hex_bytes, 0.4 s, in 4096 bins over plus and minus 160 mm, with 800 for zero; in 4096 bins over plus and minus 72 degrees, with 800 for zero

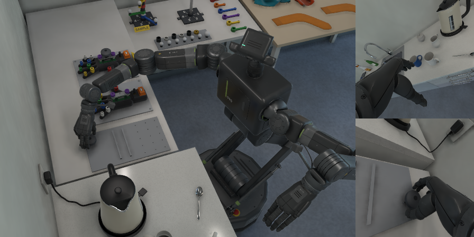R -343 1362 946, 0 100 -1, -26 -1 -97, 64, tips 15 7 124, 23 86 125, 6 86 125, -10 40 66, -21 39 60. L 355 1052 479, 0 100 0, 83 0 55, 96, tips 15 12 123, 21 -106 124, 4 -106 125, -13 -107 122, -28 -104 102. Base. Camera 2250, 3 78 62, 100 -4 0

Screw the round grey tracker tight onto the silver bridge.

8008008008008008007C08028388007FF7B18007FF7B2801800800800800800800800800800800800800000800800800800800800800800800800800800800800800800800800
